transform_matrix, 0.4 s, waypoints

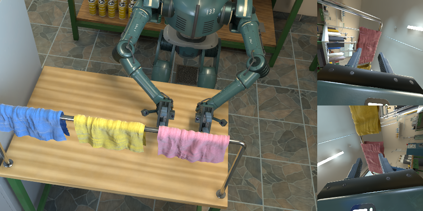R 676 -90 1033, 82 0 58, 58 -1 -82, 49. L 672 87 1027, 82 0 57, -57 1 82, 49. Base. Camera 1515 -96 2210, -61 -1 -79, -11 99 7
right matrix: -0.006 0.575 0.818 0.676 -1.000 -0.006 -0.003 -0.090 0.003 -0.818 0.575 1.033; gripper: 0.049
left matrix: 0.005 -0.567 0.824 0.672 1.000 0.006 -0.002 0.087 -0.004 0.824 0.567 1.027; gripper: 0.049
base: 0.000 0.000 0.000

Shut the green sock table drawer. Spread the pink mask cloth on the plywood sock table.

right matrix: -0.006 0.575 0.818 0.676 -1.000 -0.005 -0.004 -0.090 0.002 -0.818 0.575 1.032
left matrix: 0.005 -0.567 0.824 0.672 1.000 0.005 -0.002 0.087 -0.003 0.824 0.567 1.027
base: 0.015 0.009 0.000
